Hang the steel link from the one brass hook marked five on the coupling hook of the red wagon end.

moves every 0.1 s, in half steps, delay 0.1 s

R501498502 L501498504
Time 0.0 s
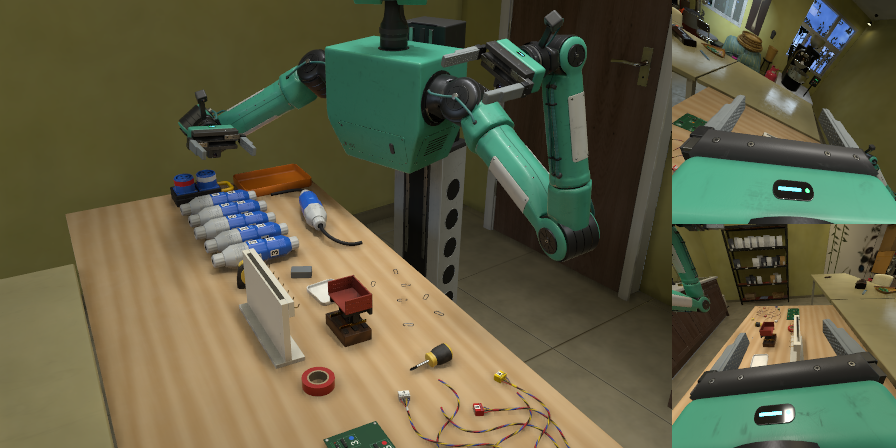C525 R429624605550507414415487450110e394657737 L547566530413507452452466581110e610654557

L495506506499500498500
L485518506501502496500
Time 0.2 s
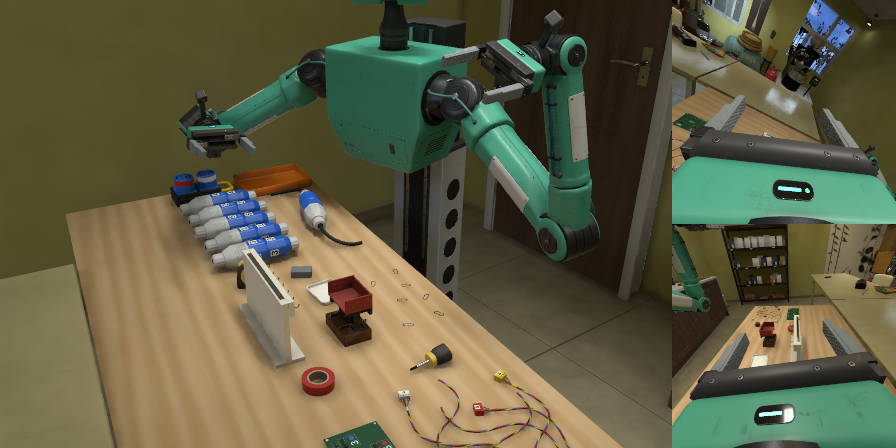C525 R429624605550507414415487450110e394657737 L547566530413507452452466581110e610654557

L467538510501502489500
L452558514500504485488
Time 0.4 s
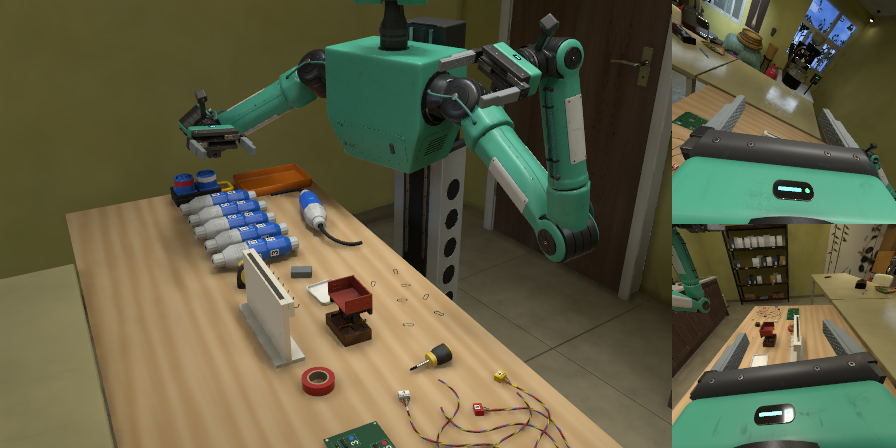C525 R429624605550507414415487450110e394657737 L545569530413510452452467581110e610655558

L439574518501506481500
L433584520500506479476
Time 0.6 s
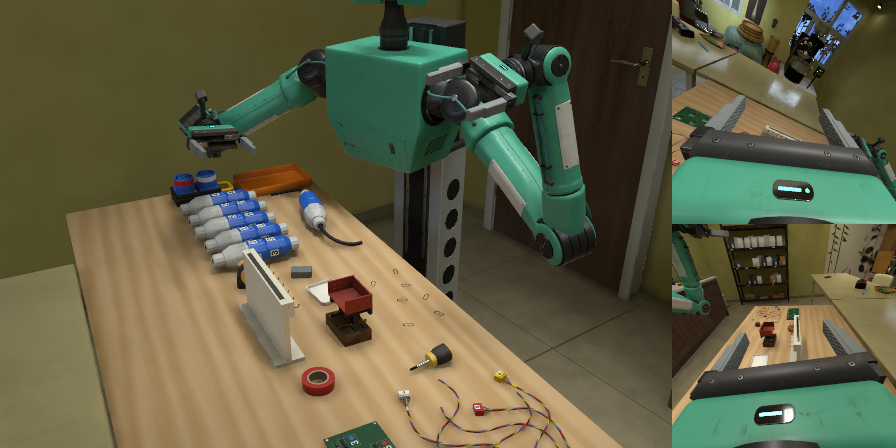C525 R429624605550507414415487450110e394657737 L539576532413515454451470582110e610657559

L430590523502506477500
L430590523502506477465
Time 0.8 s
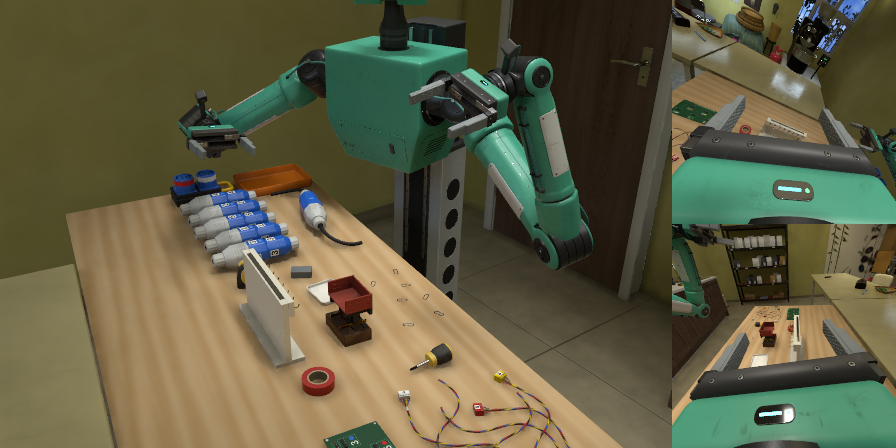C525 R429624605550507414415487450110e394657737 L532586533413522455451473583110e610660561

L429588521502506479500
L429590521502506479471
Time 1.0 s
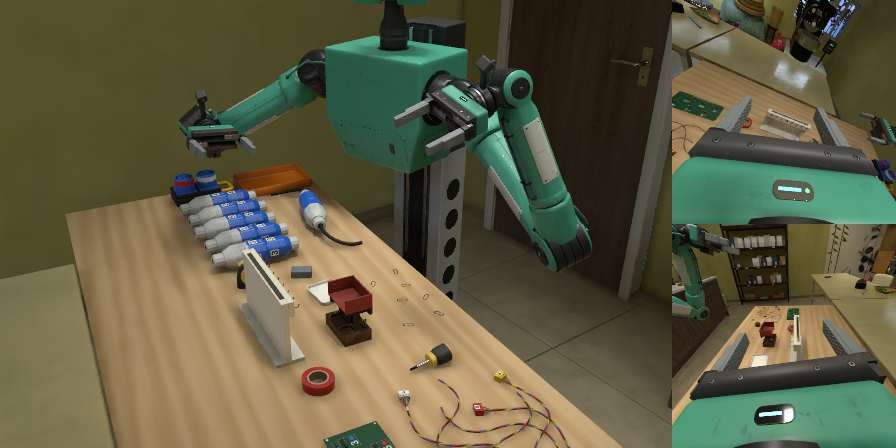C525 R429624605550507414415487450110e394657737 L526593535414528457450476583093e610663563

L429590521502508477500e493510504
L430588523502508477488
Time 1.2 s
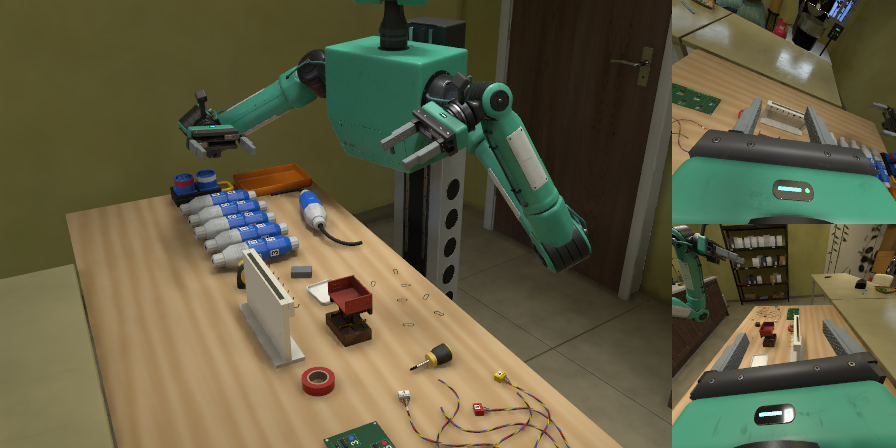C525 R429624605550507414415487450110e394657737 L516605537416537459450480585064e610664564

L429588521502506477500
L431590520502506479489
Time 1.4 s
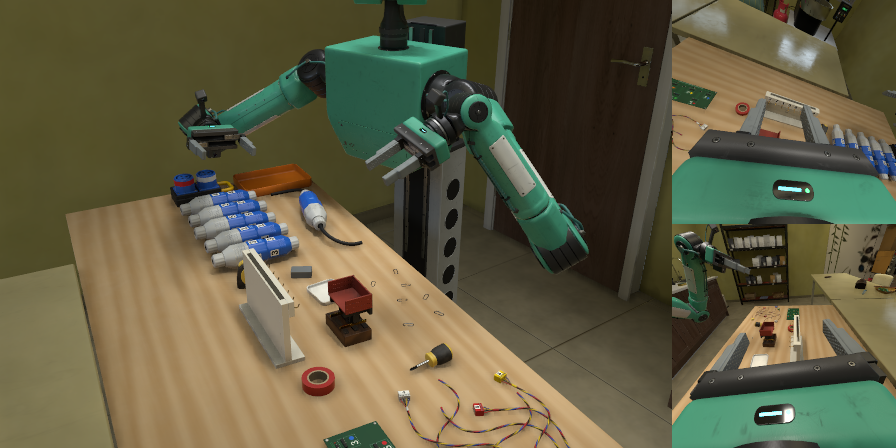C525 R429624605550507414415487450110e394657737 L508615539419544462451484586052e609665564

L431590520502506479500
L431588520502506477489e455514488
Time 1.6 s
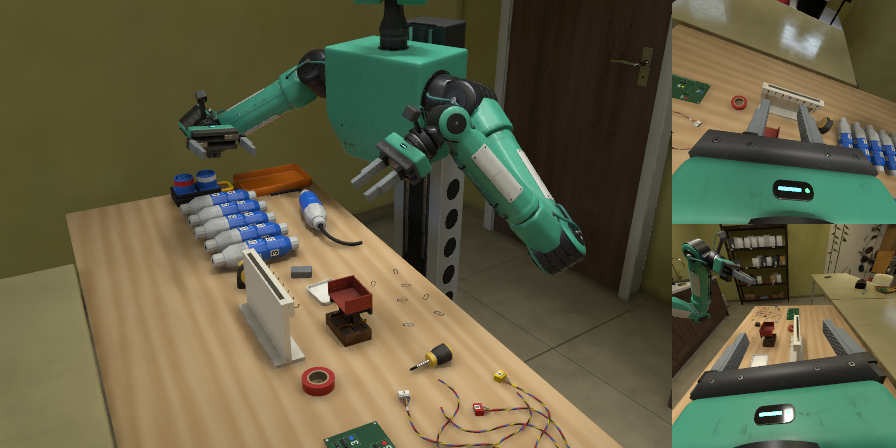C525 R429624605550507414415487450110e394657737 L503622540421549463452487586041e608665563

L432588518500506477500e445518491
L432590516502506479489
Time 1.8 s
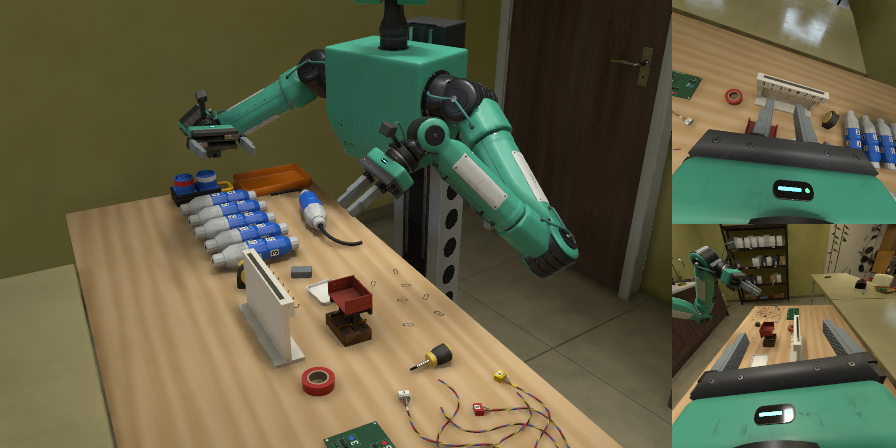C525 R429624605550507414415487450110e394657737 L493634543426558466453491588030e603666562

L436594510502506479500
L440596503502506477500
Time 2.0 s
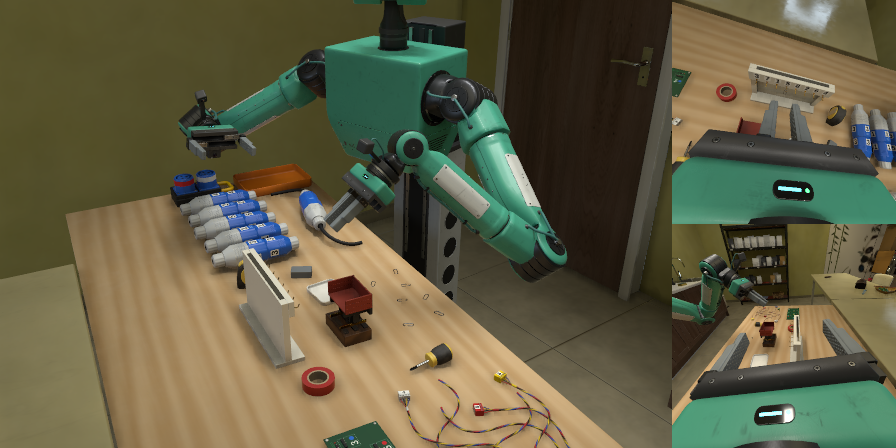C525 R429624605550507414415487450110e394657737 L486645544430564468454494589019e597668562

L447596497501506481500
L452594493500504485500
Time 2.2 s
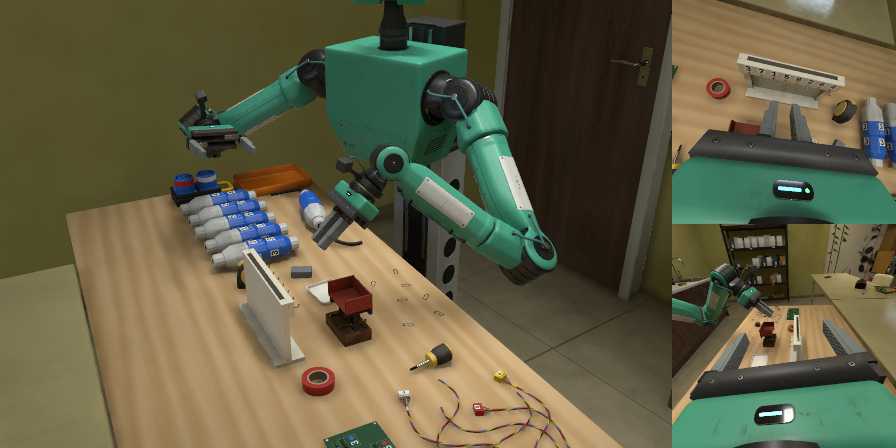C525 R429624605550507414415487450110e394657737 L481653544434568469455497589019e592670562

L462580490500502492500
L471560492
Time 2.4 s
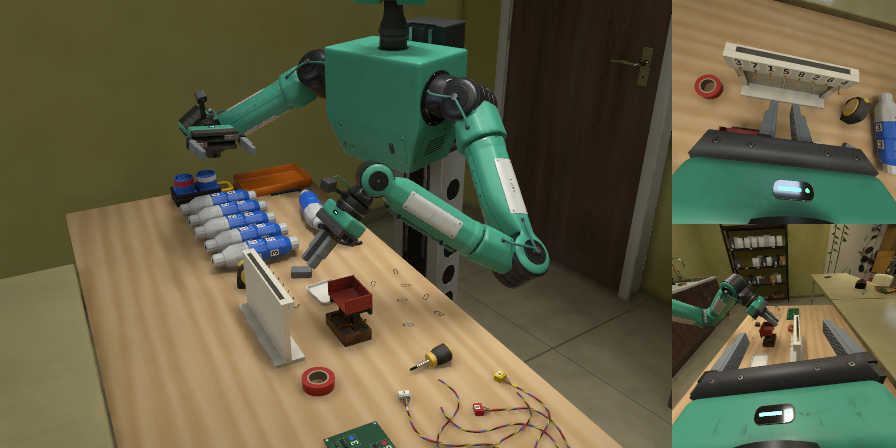C525 R429624605550507414415487450110e394657737 L475665543438573470457500590019e589673563

L483538492
L491522496
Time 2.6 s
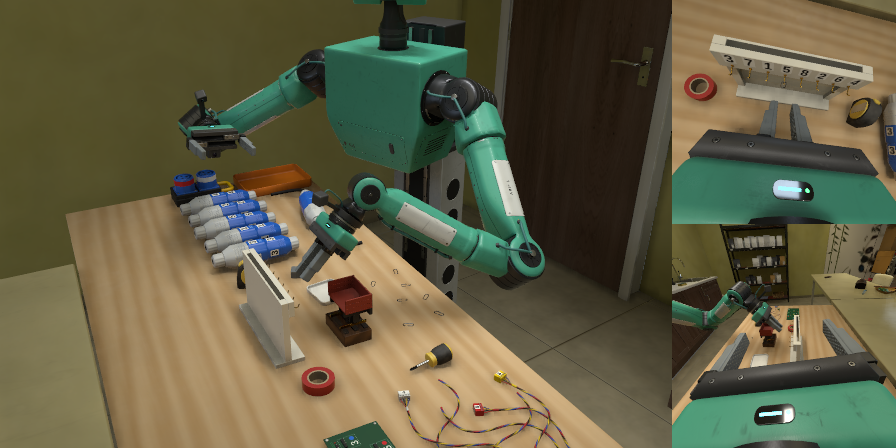C525 R429624605550507414415487450110e394657737 L472670542438573471457500590019e587675565

L495510497500500500500
L498504501
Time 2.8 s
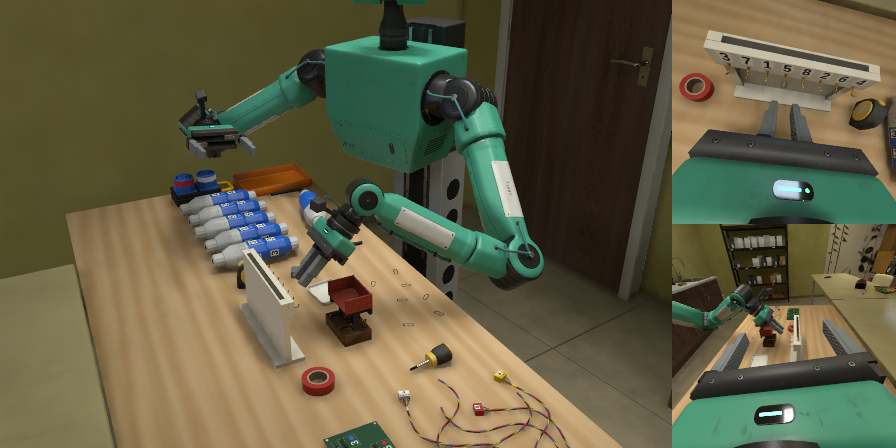C525 R429624605550507414415487450110e394657737 L471673541438573471457500590019e587676565

L500500500
hold
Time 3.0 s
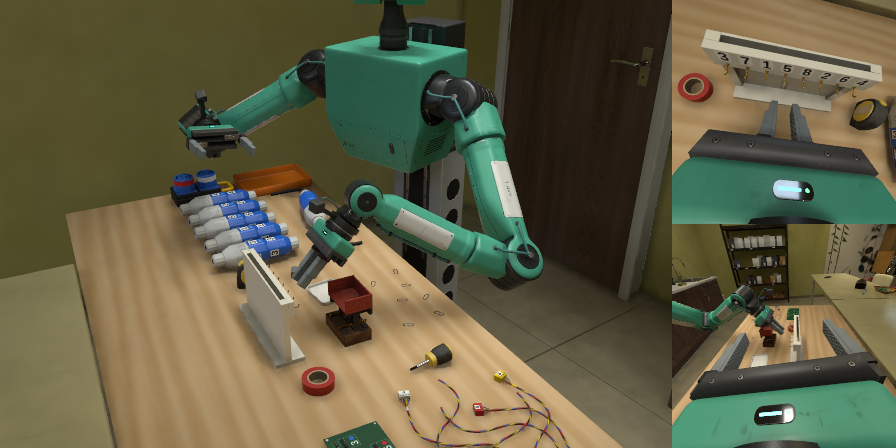C525 R429624605550507414415487450110e394657737 L471674541438573471457500590019e587676566

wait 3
L502498501
L503498503
hold
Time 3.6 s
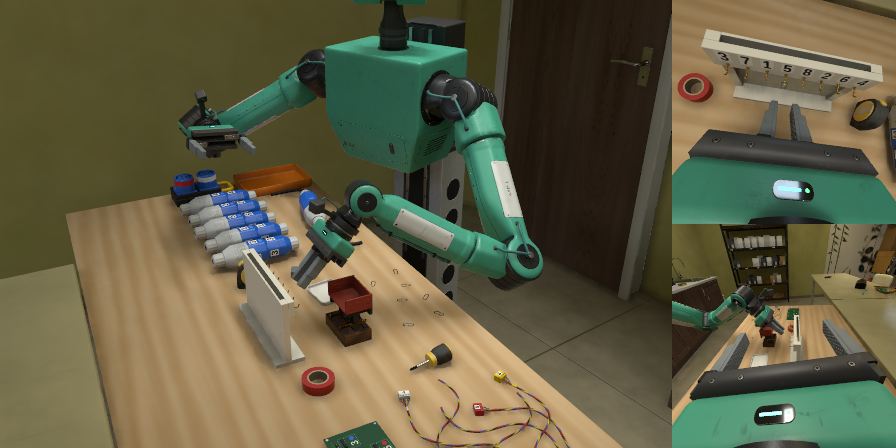C525 R429624605550507414415487450110e394657737 L471674541438573471457500590019e587676566

L502498501
hold
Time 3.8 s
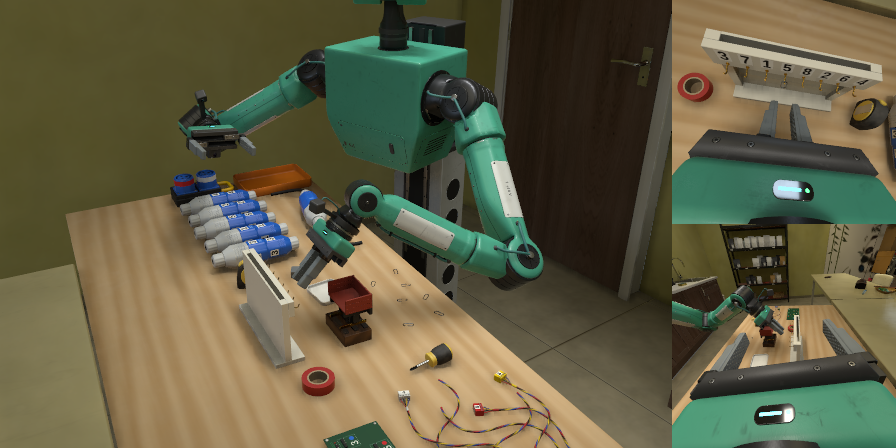C525 R429624605550507414415487450110e394657737 L471674541438573471457500590019e587676566

hold
L492500494
L483504486
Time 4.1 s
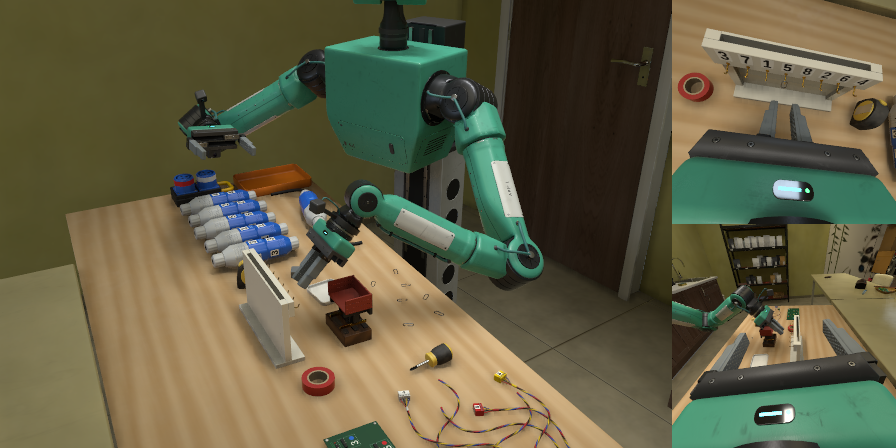C525 R429624605550507414415487450110e394657737 L471674541438573471457500590019e587676566

L474508483
L472510483
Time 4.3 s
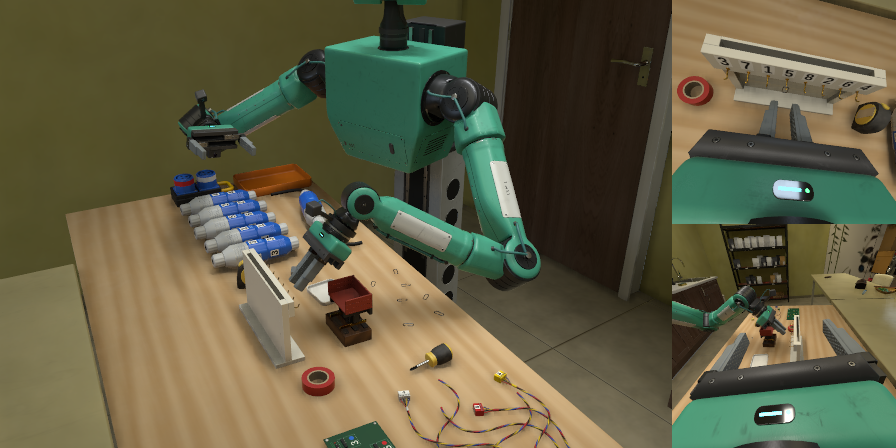C525 R429624605550507414415487450110e394657737 L469675539439573471457500590019e585676565

L473508485
L478506490
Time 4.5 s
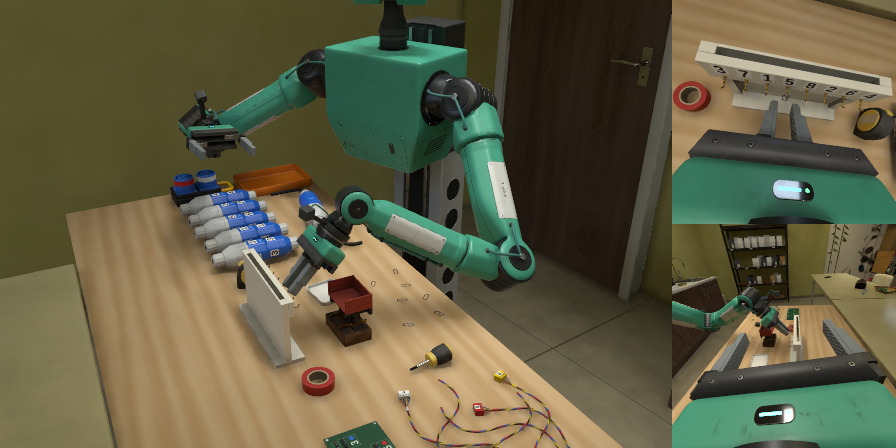C525 R429624605550507414415487450110e394657737 L465676537439573471457500590019e582677565

L486504494
L493502496
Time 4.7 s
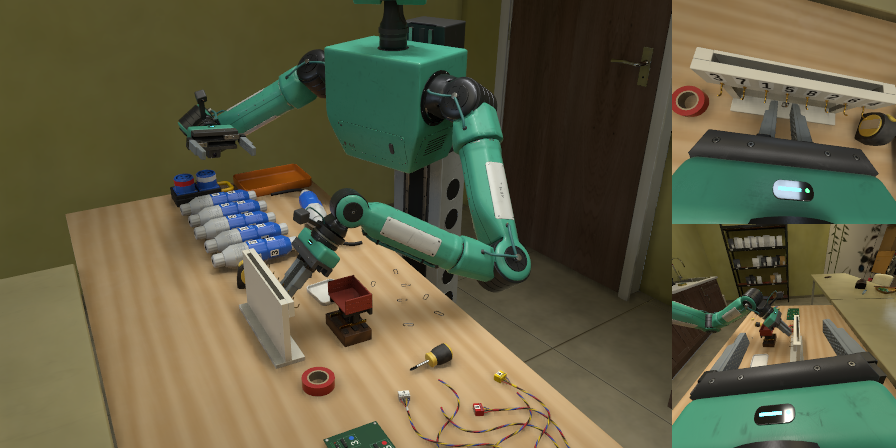C525 R429624605550507414415487450110e394657737 L463677536439573471457500590019e580677565

L498498499
L498498501
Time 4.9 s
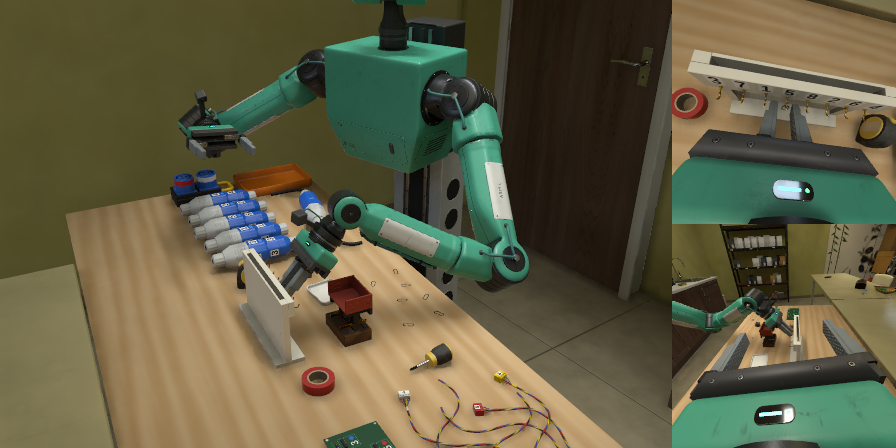C525 R429624605550507414415487450110e394657737 L462677536439573471457500590019e579677565

hold
hold
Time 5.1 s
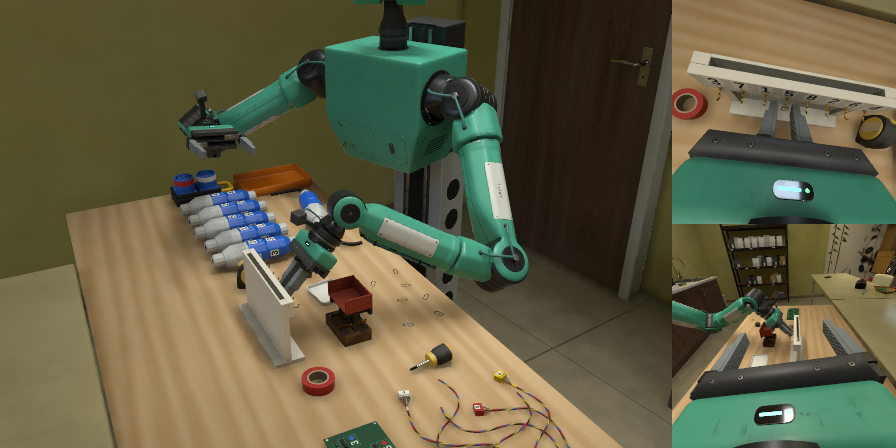C525 R429624605550507414415487450110e394657737 L462677536438573471457500590019e579677565

hold
L502498499500500500497
hold
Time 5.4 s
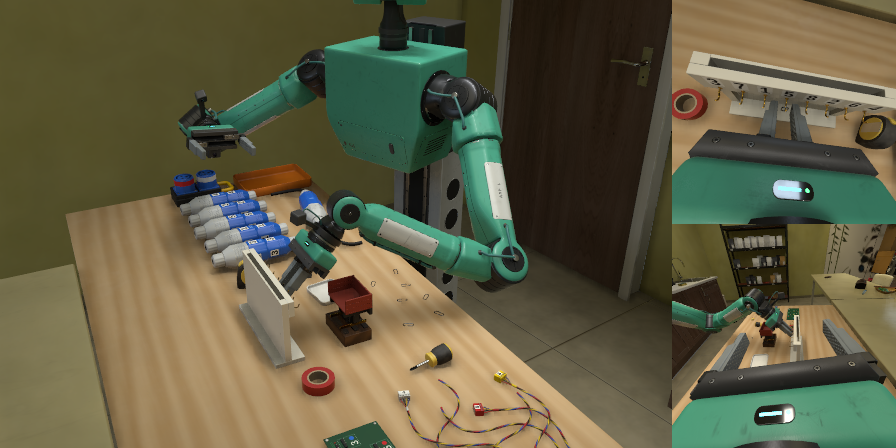C525 R429624605550507414415487450110e394657737 L462677536438573471457500590019e579677565

hold
L501498502500500500497
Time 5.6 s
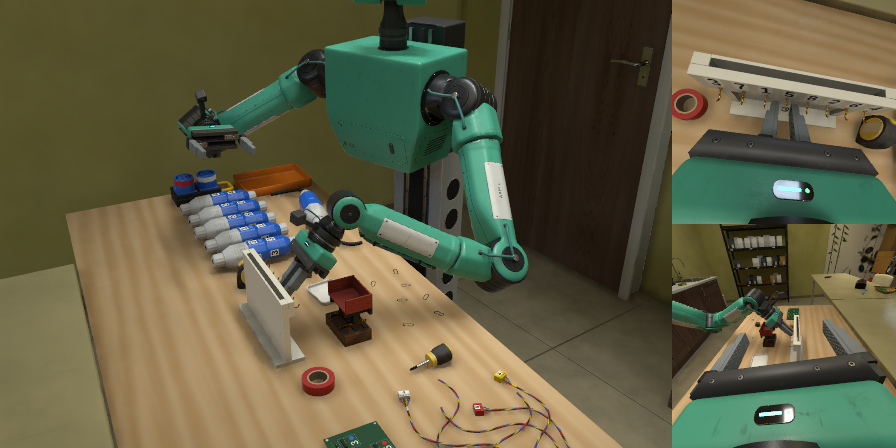C525 R429624605550507414415487450110e394657737 L462677536439573471457500590016e579677565

hold
L502498501500500500497
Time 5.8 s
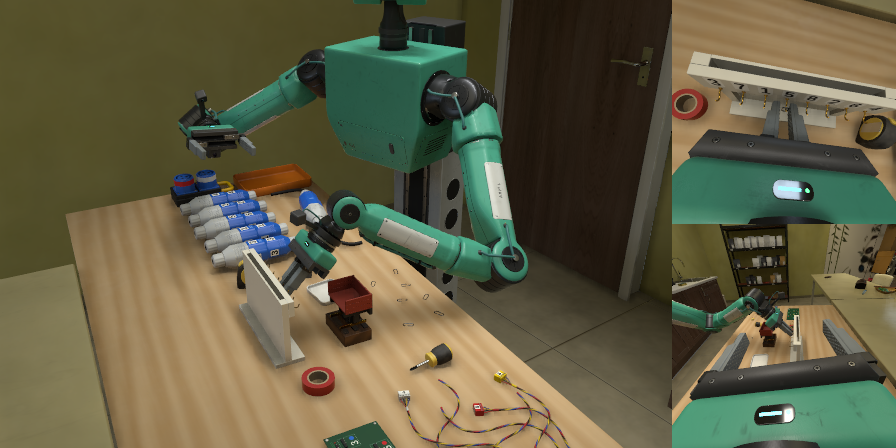C525 R429624605550507414415487450110e394657737 L462677536439573471457500590013e579677565

L502498501
L502498501500500500497
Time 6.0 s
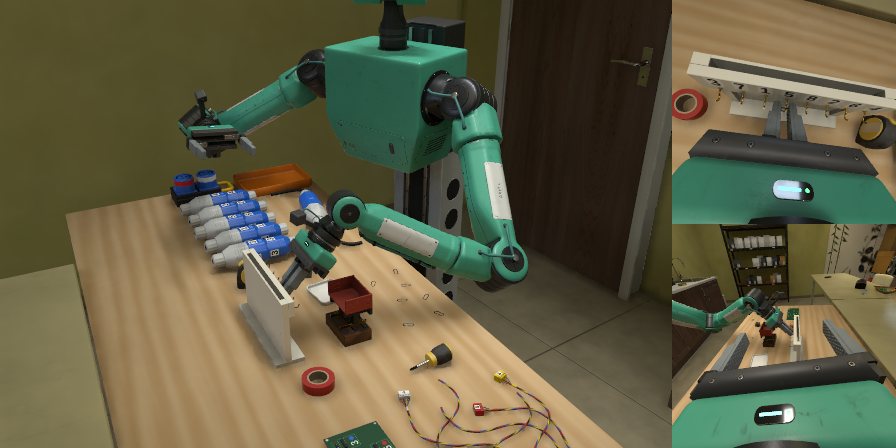C525 R429624605550507414415487450110e394657737 L462677536439573471457500590010e579677565

hold
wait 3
L502492501
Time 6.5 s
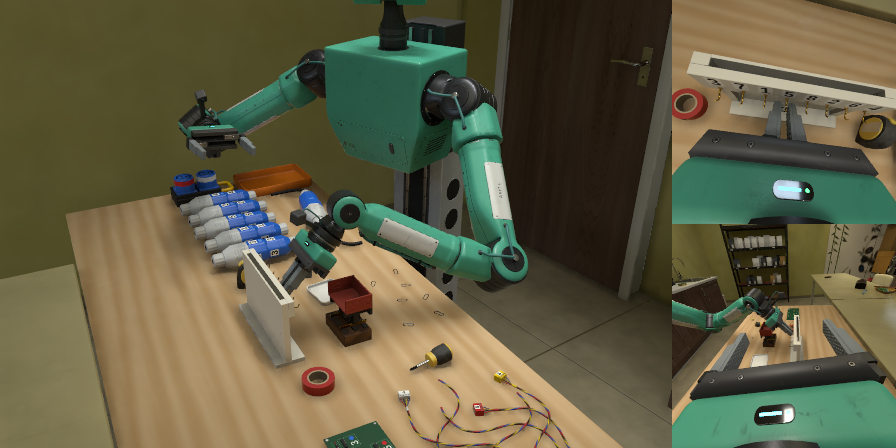C525 R429624605550507414415487450110e394657737 L462677536439573471457500590009e579677565

L505484503
L510482505
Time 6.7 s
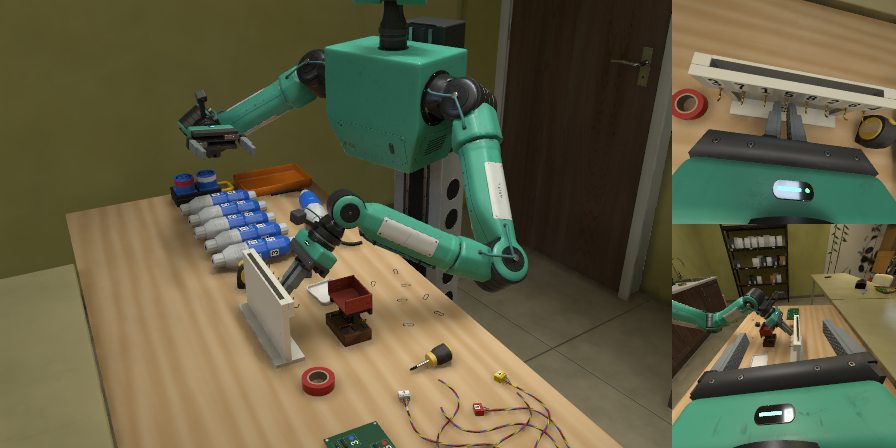C525 R429624605550507414415487450110e394657737 L462676536439573471457500590009e579677565

L515486510
L523486514
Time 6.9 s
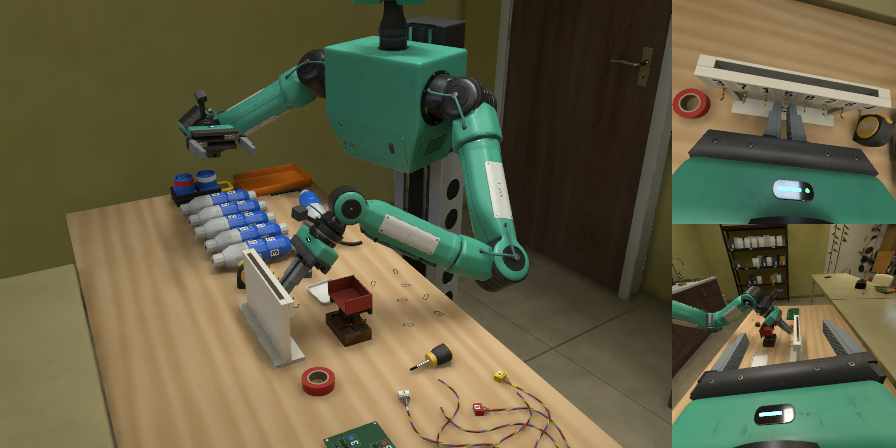C525 R429624605550507414415487450110e394657737 L463674536439573471457500590009e579676564

L532484516
L547474520e532496501
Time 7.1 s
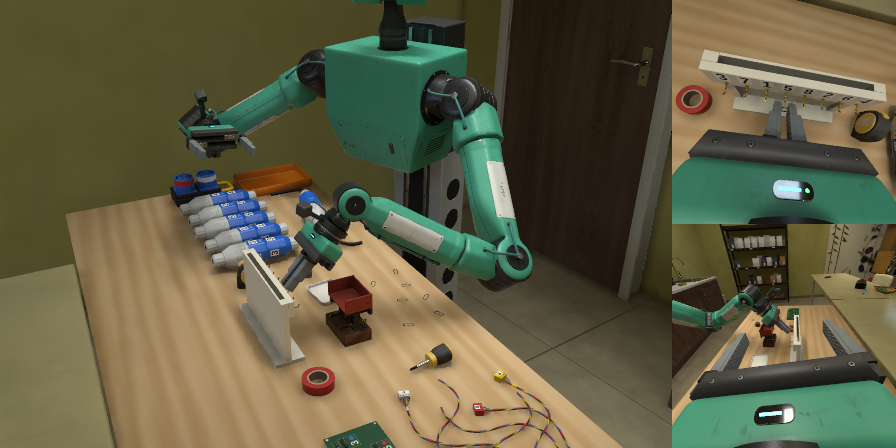C525 R429624605550507414415487450110e394657737 L465673537439573471457500590009e581676564

L564464521501500498500
L585464521503500495500
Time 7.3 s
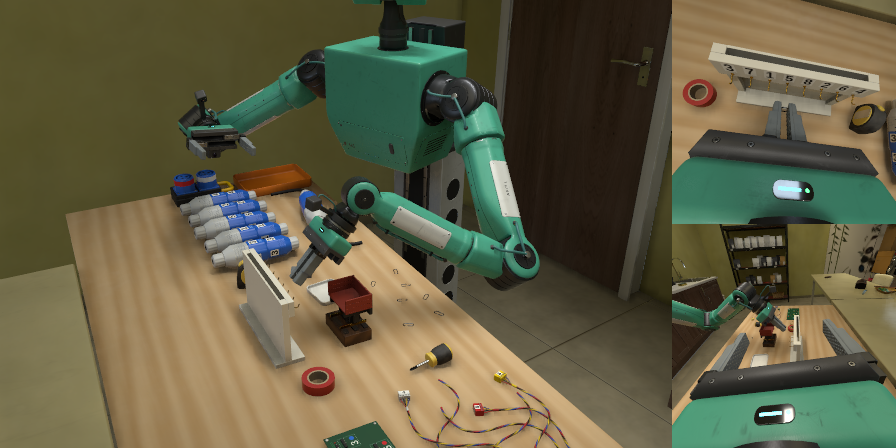C525 R429624605550507414415487450110e394657737 L471670540439573471457500590009e584675564

L605472517503498495500
L616486512502498493500
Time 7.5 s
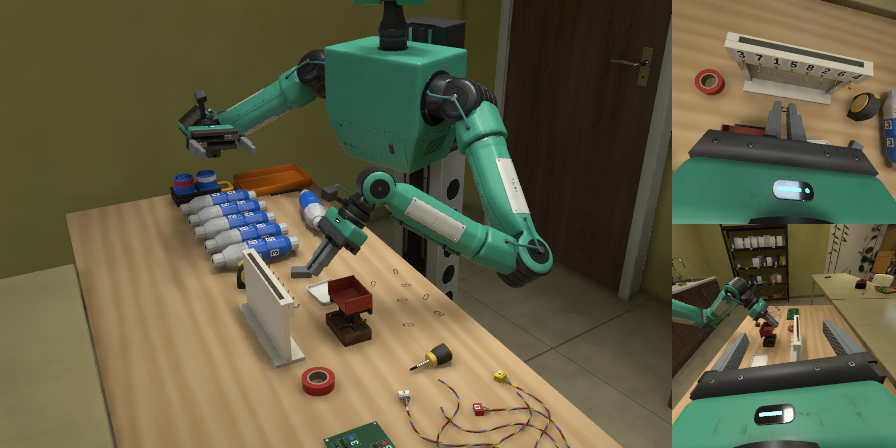C525 R429624605550507414415487450110e394657737 L480666542440575471457500590009e591673564

L619496509504500493500
L616512506504500493500e625454534
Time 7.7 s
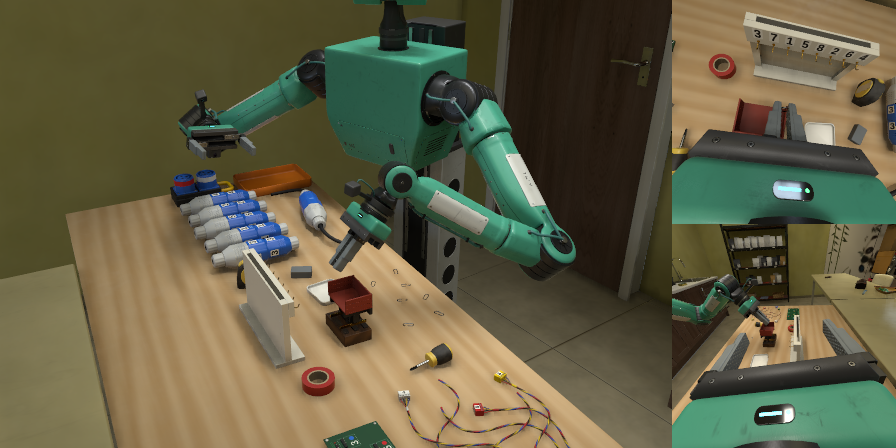C525 R429624605550507414415487450110e394657737 L493665543442576472456500590009e603669565

L607528504502500493500e620458548
L580556504503500495500e593476554
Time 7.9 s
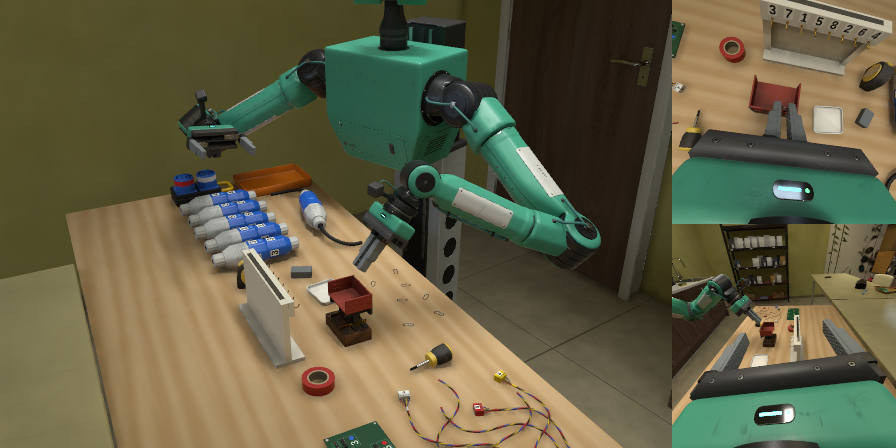C525 R429624605550507414415487450110e394657737 L505667543444578473456500590009e616664568

L549578504503498495500
L523578502
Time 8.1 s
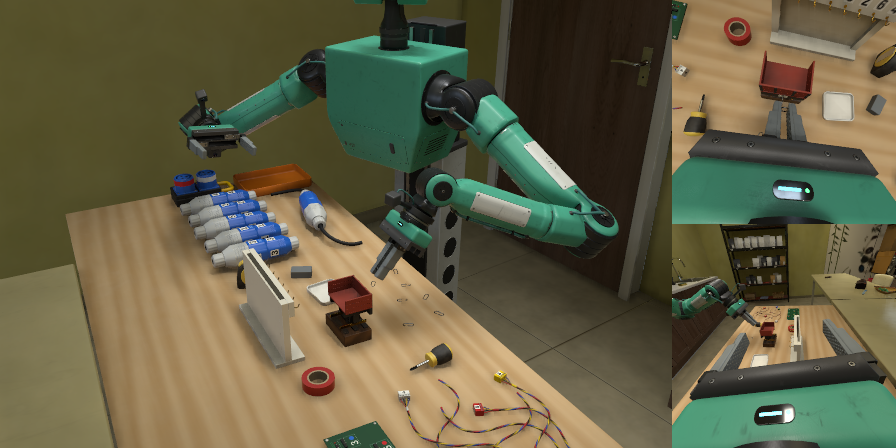C525 R429624605550507414415487450110e394657737 L512674544445579474456500590009e627661574

L509560502
L502538501
